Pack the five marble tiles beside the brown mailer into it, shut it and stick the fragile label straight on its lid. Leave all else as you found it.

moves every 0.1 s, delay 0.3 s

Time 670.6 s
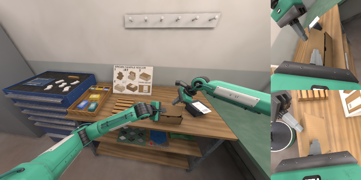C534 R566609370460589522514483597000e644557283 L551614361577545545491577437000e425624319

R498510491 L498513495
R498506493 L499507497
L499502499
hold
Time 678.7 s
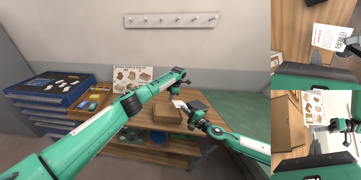C534 R576610363468507595497400506000e658580249 L566611383500600500488500401000e492570327

hold
hold
hold
L498499498
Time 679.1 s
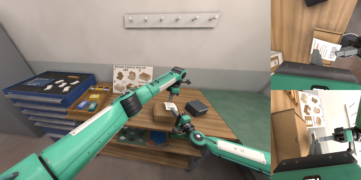C534 R563616364473500596500400500000e651591259 L566611383500600500488500401000e492570326

hold
hold
R498499500
hold
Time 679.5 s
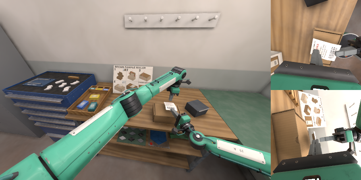C534 R563617364473500596500400500000e651591260 L566611383500600500488500401000e492570327

hold
hold
R500508497500498500500 L498511500501500500500
R501516495500497500500 L499523501502500499500
R501519495 L499528502503500499500
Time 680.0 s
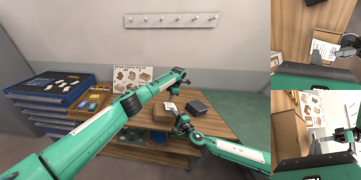C534 R563617364473500596500400500000e651591260 L566611383500600500488500401000e492570327

R499514497501499500500 L499525502
R499508498 L497518501
L498512499
L498509498501500500500
